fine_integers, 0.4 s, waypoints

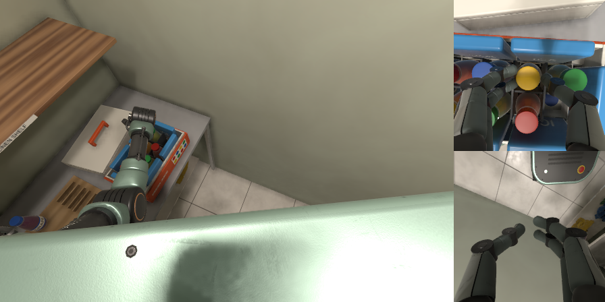R 184 -238 836, 15 0 -99, -1 100 0, 12, tips 0 -15 146, 12 14 147, -12 14 147. L 569 325 913, 16 38 -91, 88 -48 -4, 33, tips 0 26 144, 12 -25 146, -12 -24 146. Base. Camera 114 -6 1668, 44 -4 -90, -10 -100 0
18387,-23759,83607,-84,29937,41,1165,0,-1505,14559,1152,1370,14674,-1151,1370,14674,56910,32508,91308,-24584,-14412,-4963,3349,0,2570,14444,1151,-2531,14592,-1151,-2448,14616,0,0,0

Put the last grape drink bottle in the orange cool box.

18372,-23788,83617,-83,29931,52,1174,0,-1472,14578,1152,1412,14702,-1151,1412,14702,55209,35073,94738,-24584,-14406,-4965,4483,0,3124,14550,1151,-2963,14595,-1152,-3041,14608,0,0,1
